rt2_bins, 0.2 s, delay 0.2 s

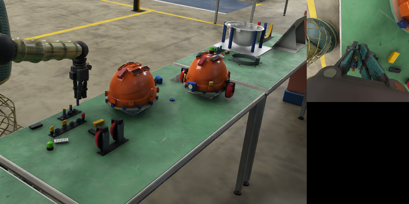R 499 -402 91, 0 1 -100, 42 -91 -1, 11. Base. Camera 242 -2090 875, 32 84 -43, 94 -33 5

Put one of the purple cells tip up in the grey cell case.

0 150 150 145 127 129 108 255 128 128 128
